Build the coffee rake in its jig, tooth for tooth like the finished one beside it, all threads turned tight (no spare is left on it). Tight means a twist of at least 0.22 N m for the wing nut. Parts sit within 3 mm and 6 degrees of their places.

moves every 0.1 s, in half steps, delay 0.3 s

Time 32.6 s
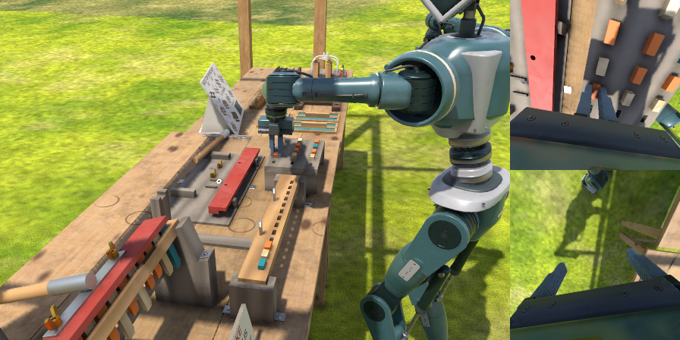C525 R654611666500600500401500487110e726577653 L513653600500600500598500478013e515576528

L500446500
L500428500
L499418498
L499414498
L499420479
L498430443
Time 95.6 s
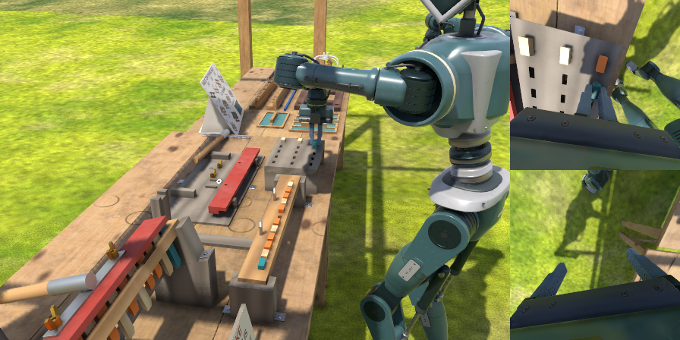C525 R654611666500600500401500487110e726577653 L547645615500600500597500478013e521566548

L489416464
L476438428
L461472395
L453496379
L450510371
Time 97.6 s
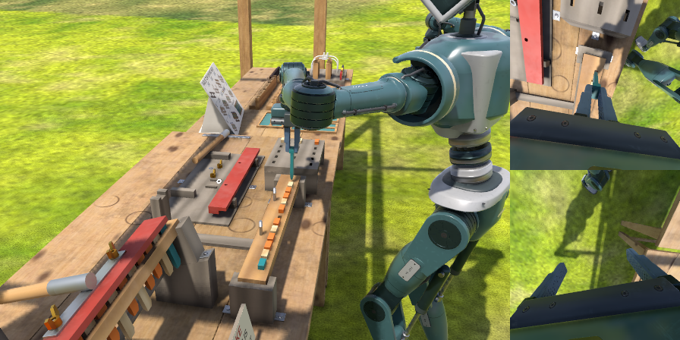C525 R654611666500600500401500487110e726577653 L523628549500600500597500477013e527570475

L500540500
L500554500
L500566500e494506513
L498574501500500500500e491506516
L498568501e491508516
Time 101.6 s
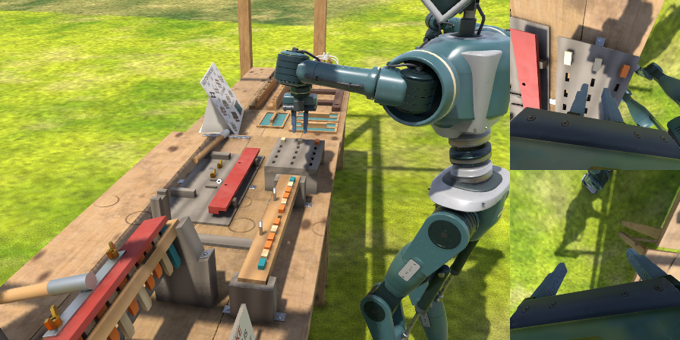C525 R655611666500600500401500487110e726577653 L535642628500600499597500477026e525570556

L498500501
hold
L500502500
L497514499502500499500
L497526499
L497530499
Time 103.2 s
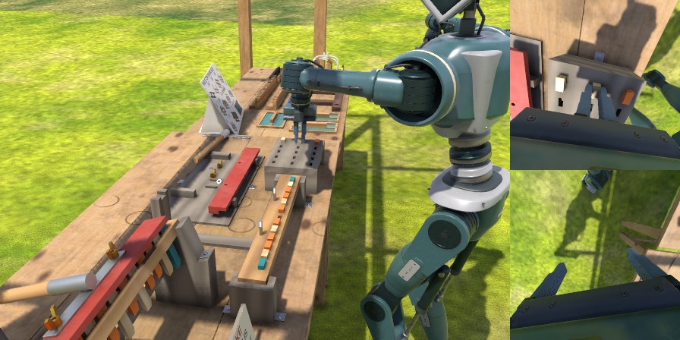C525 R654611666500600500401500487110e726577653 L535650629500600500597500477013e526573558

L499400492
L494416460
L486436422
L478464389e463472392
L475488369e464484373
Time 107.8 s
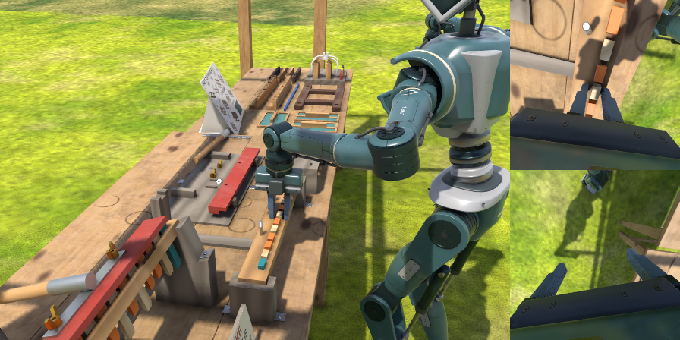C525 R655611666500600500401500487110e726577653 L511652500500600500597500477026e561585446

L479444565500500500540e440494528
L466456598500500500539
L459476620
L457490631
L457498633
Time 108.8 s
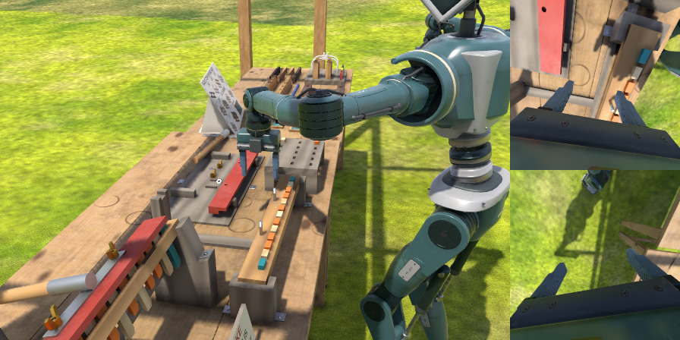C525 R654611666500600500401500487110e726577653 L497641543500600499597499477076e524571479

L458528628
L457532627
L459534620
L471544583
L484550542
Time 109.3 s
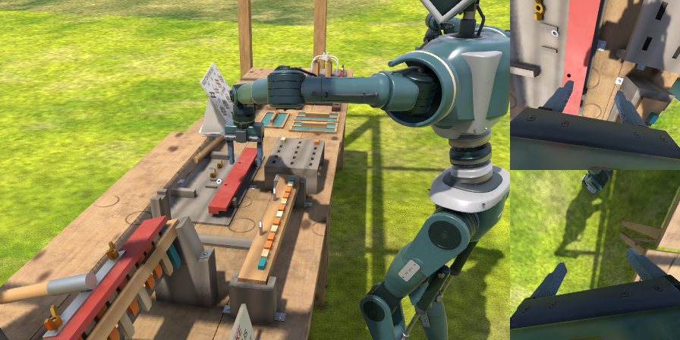C525 R654611665500600500401500487110e726578653 L486648577500600499597499478076e514571516

L491536512
hold
hold
hold
hold
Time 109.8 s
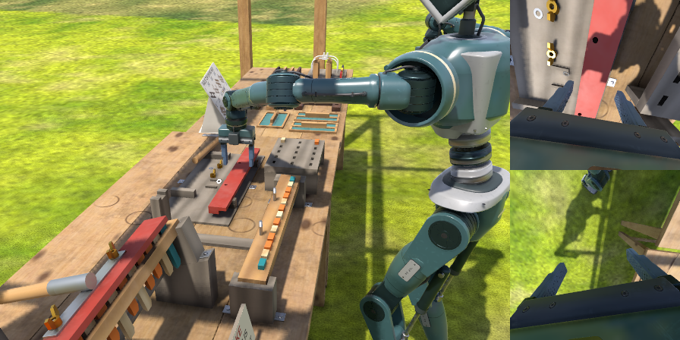C525 R654611665500600500401500487110e726578653 L481657592500600500597500478076e515578530

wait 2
L497502499
hold
L500500500
hold
L500502500
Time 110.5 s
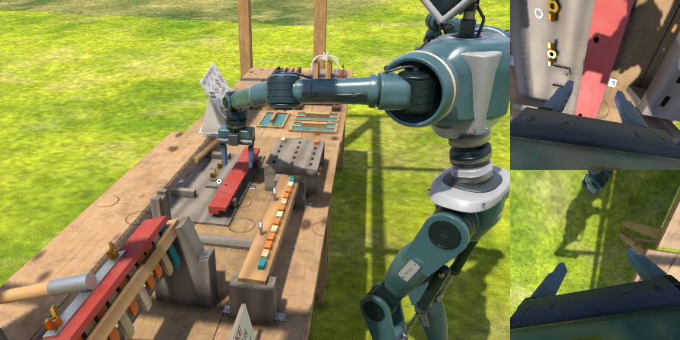C525 R655611666500600500401500487110e726578653 L481658592500600500597500477076e515578530

L499522496
L495540493
L496548495499500498500
L499542498499500498468
L502526499500500500500
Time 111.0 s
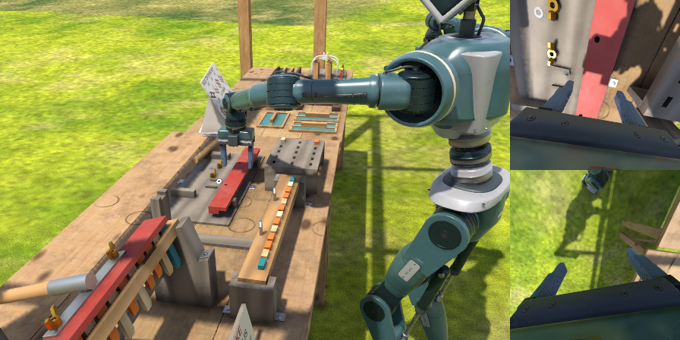C525 R655611666500600500401500487110e726578653 L481660591500600500597500477076e515580531

hold
hold
L500500500
hold
L500496500
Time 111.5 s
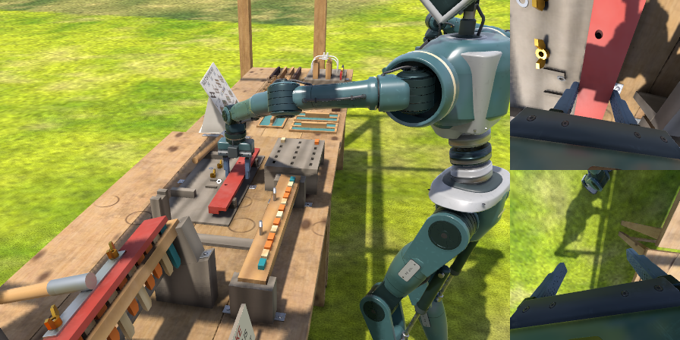C525 R654611666500600500401500487110e726578653 L480667591500600500597500477054e516583532

L500476500
L500448496
L508426469e491448446
L518422434e491440412
L528438402
L536456382
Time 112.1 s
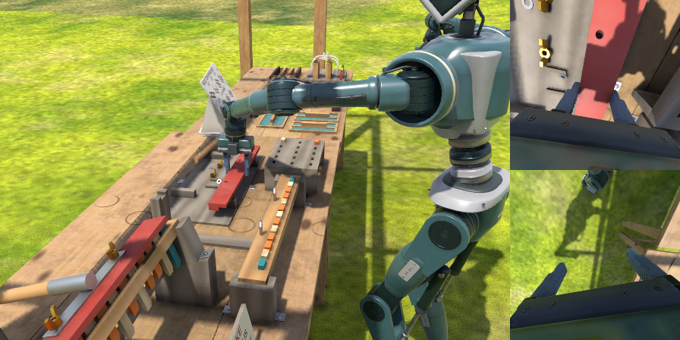C525 R654611666500600500401500487110e726578653 L481661590500600500597500477054e515578527

L539466375
L540468372
L538468373
L538468373
L538468373
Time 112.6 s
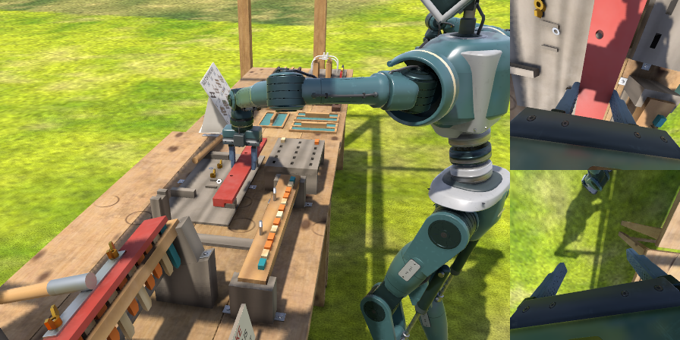C525 R654611666500600500401500487110e726577653 L489647563500600500597500477054e518570493

L538468373
L540468372
L539468375498502501500
L538470373e605554421
L537476380
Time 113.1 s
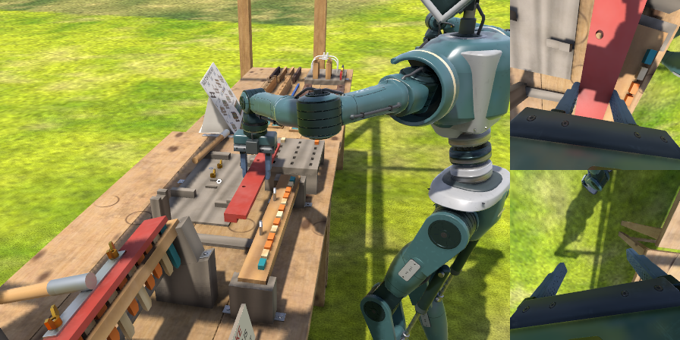C525 R654611665500600500401500487110e726577653 L499639530500600501597500477054e537576462

L527504416
L516526450
L505524479
L502510493
hold
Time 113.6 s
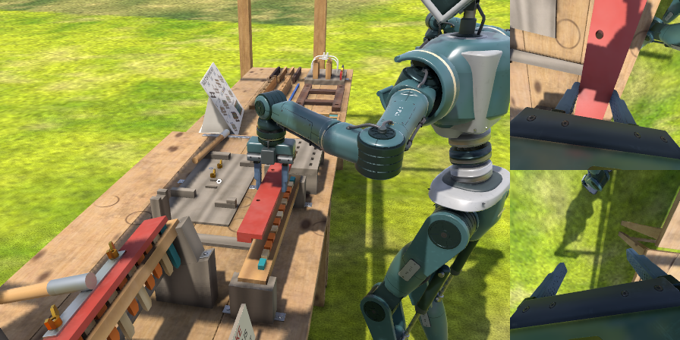C525 R655611665500600500401500487110e726577653 L508637502500600500597500476054e558586447

hold
hold
hold
L501498502
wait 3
L500500500500498500500
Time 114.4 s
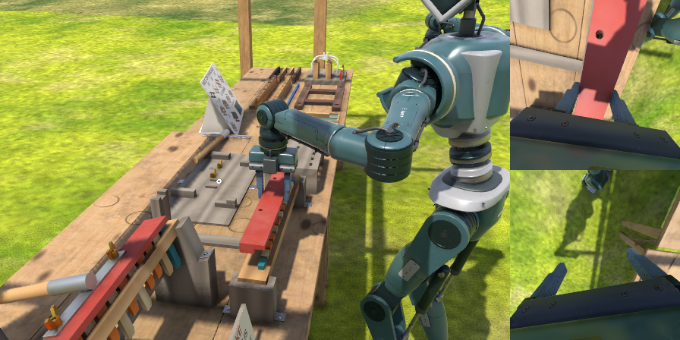C525 R654611665500600500401500487110e726577653 L508638501500600500597500476054e559586447

L500504500
L500506500
L500504500
L500504500
L500506500
L500510500
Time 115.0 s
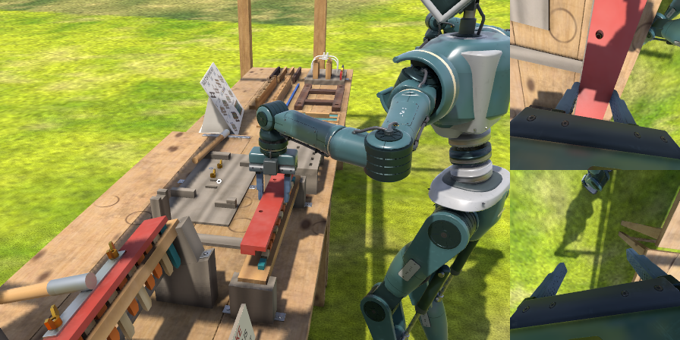C525 R654611666500600500401500487110e726577653 L508639501500600500597500477054e559586447

L500514500
L500520500
L500526500
L500526500e502506499
L500526500
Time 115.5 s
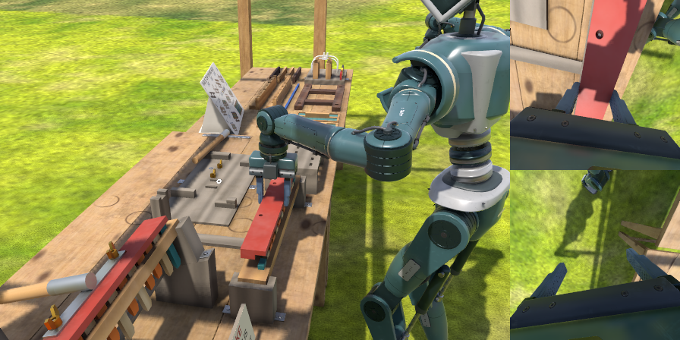C525 R654611666500600500401500487110e726577653 L508643501500600500597500477054e559585447

L500520500
L500512500
L500504500
L500502500
hold
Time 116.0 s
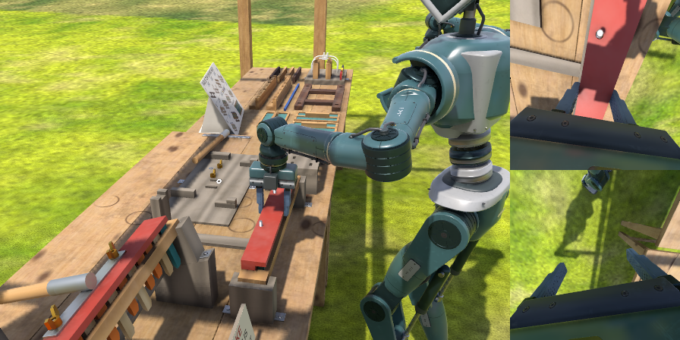C525 R654611666500600500401500487110e726577653 L508649501500600500597500477054e559586447

hold
L500504500500500500518
hold
L500502500
hold
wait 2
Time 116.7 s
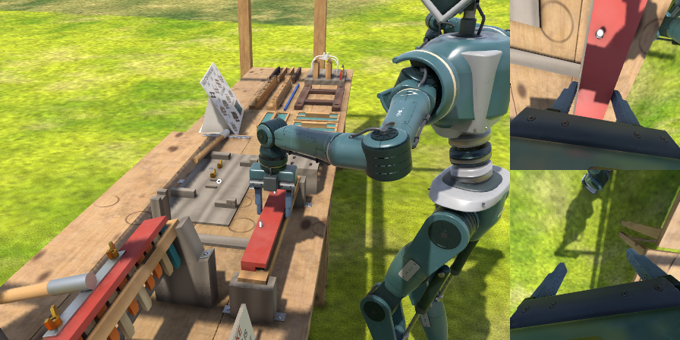C525 R654611666500600500401500487110e726577653 L508650501500600500597500477071e559586447

L500490500
L500470500
L502448499
L500428500e504508499
L500426500
L500440500
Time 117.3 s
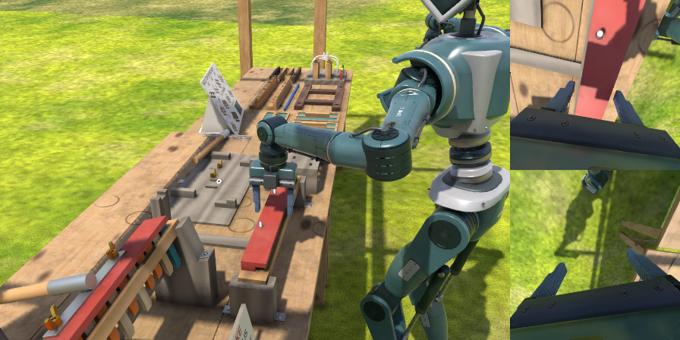C525 R654611666500600500401500487110e726577653 L508646501500600500597500477072e559585447

L502464499
L500484500
hold
hold
L500500500
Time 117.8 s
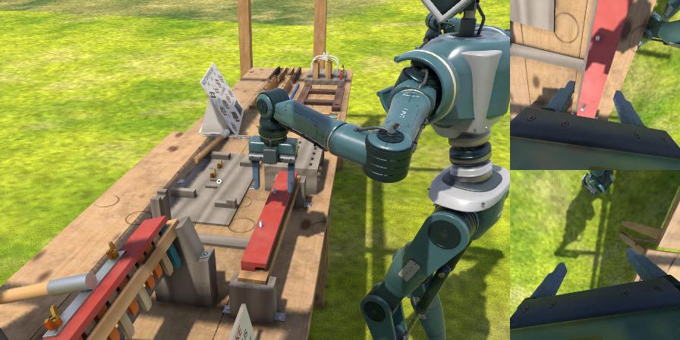C525 R654611666500600500401500487110e726577653 L508631501500600500597500477072e559586447

B503499497
B512498489
B526495477
B539493465
B550490455
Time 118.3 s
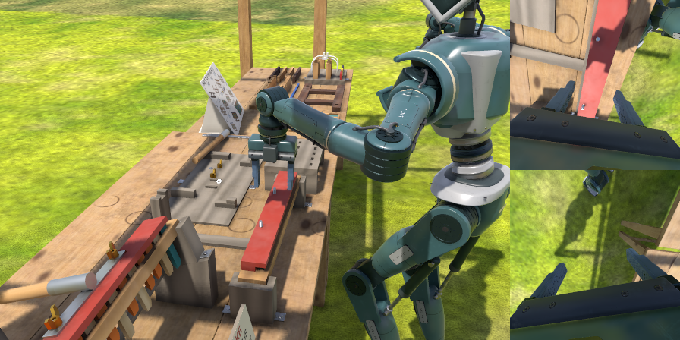C525 R655611667500600500401500489110e726577654 L505631506500600500597500475072e556586450

B557488448
B562487444
B562487443
B559487446
B553488451
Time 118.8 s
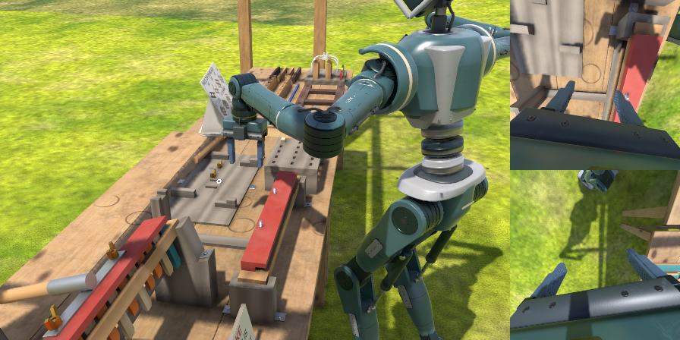C525 R659611685500600500400500505110e728577660 L486631549500600500592500460072e526586487

B544491459
B533494470
B519496483
hold
hold
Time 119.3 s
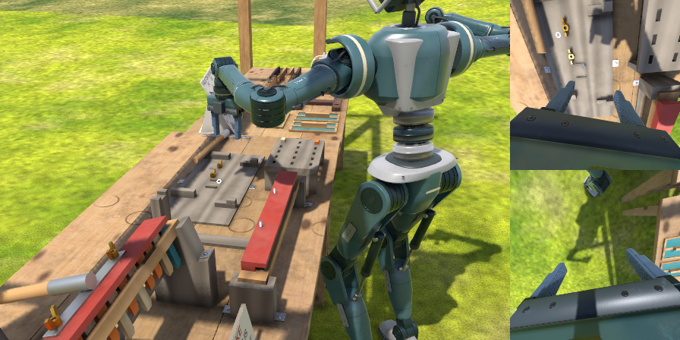C525 R666612703500600499402500521110e730577666 L473631597500600499584499446072e502586529

hold
hold
hold
hold
hold
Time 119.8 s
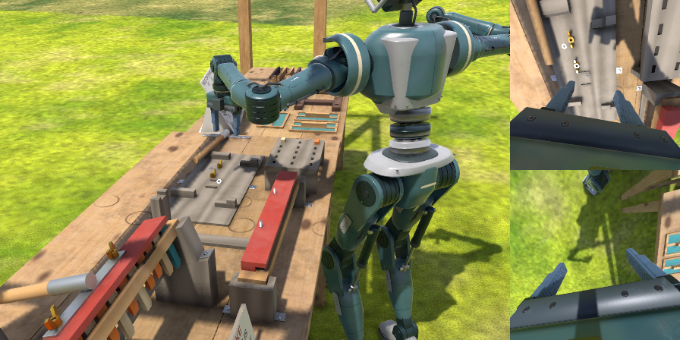C525 R667611703500600500402500522110e730577667 L473631599500600500584500445072e502586531

hold
L495506527500496500478
L489514557502492499500
L483524592504490499500
L477530617504486499500
L476534632503484497500
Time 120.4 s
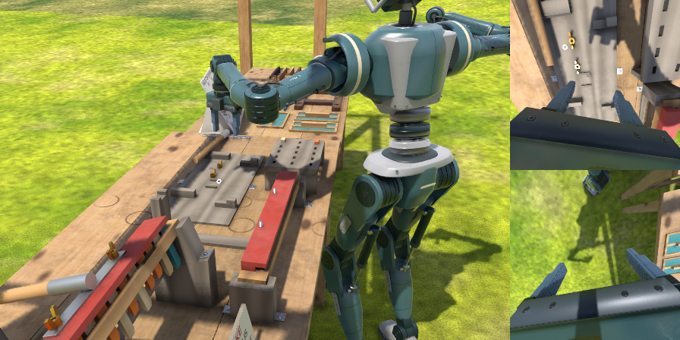C525 R667611703500600500402500522110e730577667 L472632603500600500585500447061e498584535

L475534635506484498500
L476534639506484498500
L476534637506482498500e467468631
L476534637506482498500e479474640
L474532637506482500500
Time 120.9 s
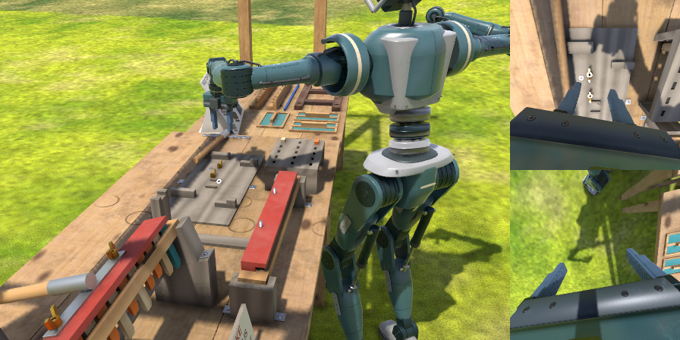C525 R667611703500600500402500522110e730577667 L466641638502600503591499459050e482573565

L477536634506484500500
L477540623506484500500
L483548587506490500500
L490550548504494500500
L495534517
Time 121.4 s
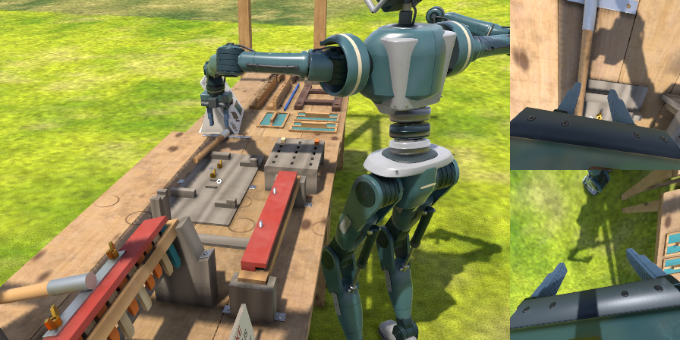C525 R667611703500600500402500522110e730577667 L460649670503600507596499473050e481572601

L498512505
hold
hold
L493516498
L489534500497498499500
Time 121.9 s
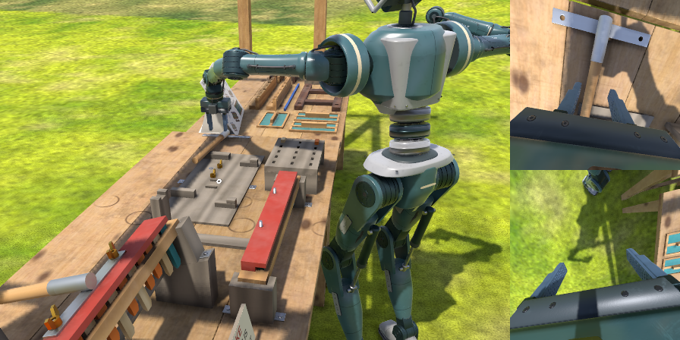C525 R667611703500600500402500522110e730577667 L458658679502600509597500477050e483577609

L492546503
L500548504
L501548504
L501542502500500500460
L501524502500500500460
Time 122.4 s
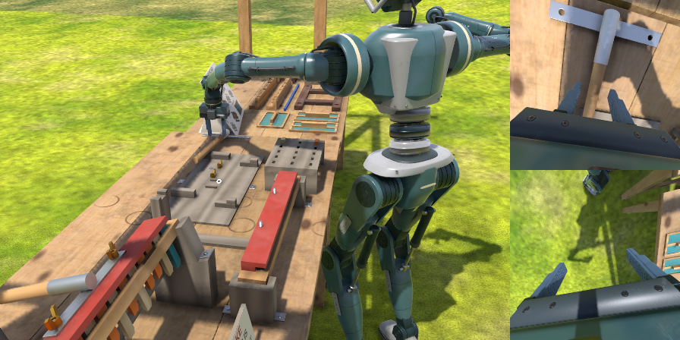C525 R667611703500600500402500522110e730577667 L457666679503600508597499478050e484582612

L500508500500500500460
L501500502502500499461
hold
L500500500500500500500
L500496500
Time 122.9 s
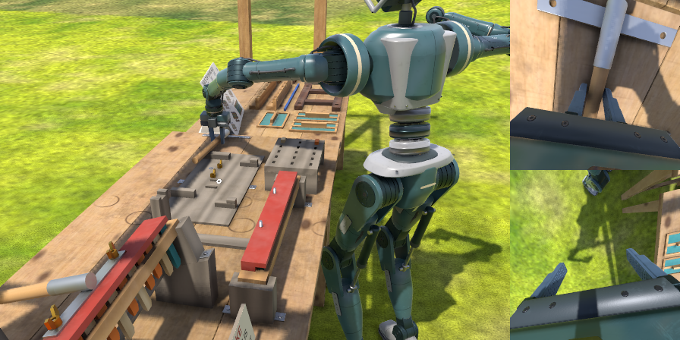C525 R667611703500600500402500522110e730577667 L457672680503600508597499477024e485585614

L500480500
L499458496501504502500
L500434477501520502500
L505426451500538500500
Re500500500 L509434426502560499500e477456415
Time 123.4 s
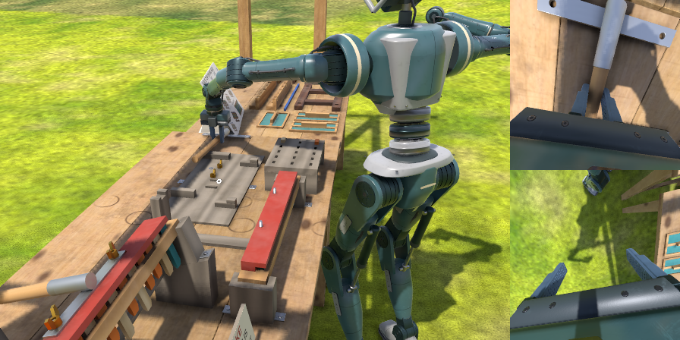C525 R667611703500600500402500522110e730577667 L457668680503600509597499476023e484583612

L511450409502576499500
L511460398501582497500
L511460396501584497500
L511460396499584498500
L513460395499584498500
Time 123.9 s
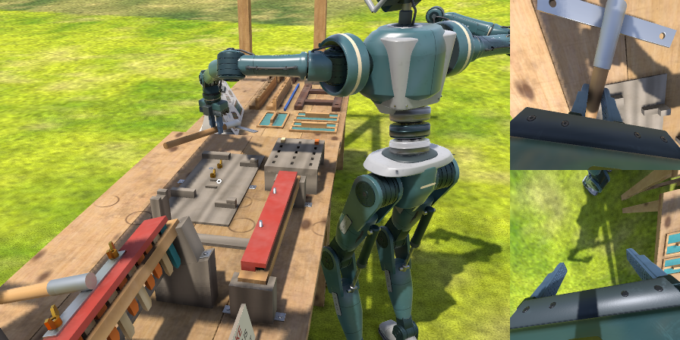C525 R667611703500600500402500522110e730577667 L459653660509599508570500428023e479574589

L511460396499584498500
L511460398499584498500
L511460396499584498500
L509460397499582496500
L508460395497584497500
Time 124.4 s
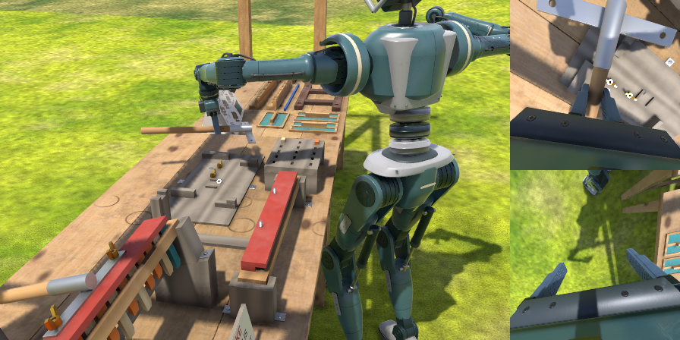C525 R667611703500600500402500522110e730577667 L463642630514599499491500400023e482574565

L508462399497580499500
L506470419497564499500
L505478443497546499500e525516463
L500488470498524501500
hold
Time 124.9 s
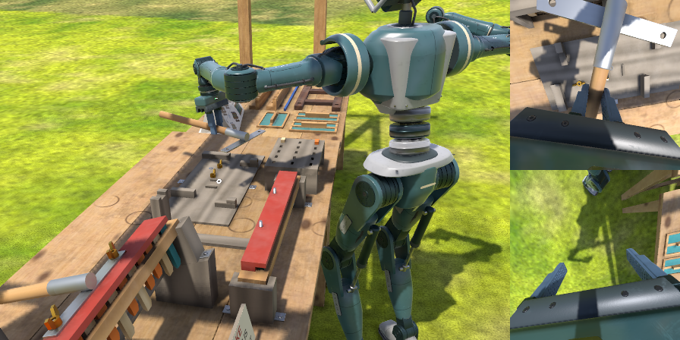C525 R667611703500600500402500522110e730577667 L465633606512599488430500428023e490577546

L499498498
hold
B500500501
B499501507
B498503518
L500498500 B498504533
